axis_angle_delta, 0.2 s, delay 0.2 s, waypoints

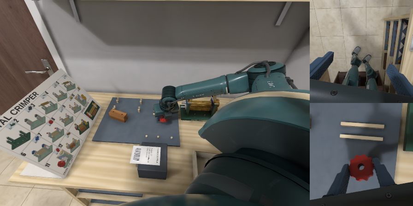R 432 -424 61, 27 -17 -95, -48 -88 2, 48. L 360 329 299, 0 0 -100, 49 -87 0, 110. Base. Head -42 41. Camera 92 -56 594, 56 -51 -66, -67 -74 0

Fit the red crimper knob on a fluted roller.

right position: 0.9 -2.8 1.0; rotation: 0.19 0.65 0.74 29.1; gripper: 3.8
left position: 0.1 0.0 0.0; rotation: -0.05 0.21 -0.98 0.7
base: 0.0 0.0 0.0
head: 0.2 -0.1
